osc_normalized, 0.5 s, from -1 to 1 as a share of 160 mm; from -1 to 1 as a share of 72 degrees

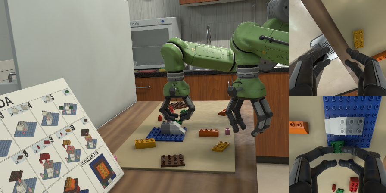R 512 -51 42, 0 0 -100, 99 10 0, 17, tips 18 -16 131, 18 16 131, -18 9 129, -18 -9 129. L 264 117 74, 0 0 -100, 87 -50 0, 41, tips 18 28 146, 18 -28 147, -18 -27 146, -18 27 146. Base. Camera 234 1015 366, 35 -92 -20, -94 -34 -8

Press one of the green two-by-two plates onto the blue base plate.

[0.004, 0.007, -0.056, -0.003, -0.001, -0.001, 0.97, 0.000, 0.000, 0.000, 0.000, 0.000, 0.000, 0.000, 0.000, 0.000, 0.000, 0.000, 0.000, 0.001, -0.003, 0.002, 0.000, 0.000, 0.000, 0.35, 0.000, 0.000, 0.000, 0.000, 0.000, 0.000, 0.000, 0.000, 0.000, 0.000, 0.000, 0.000, 0.000, 0.000, 0.000]
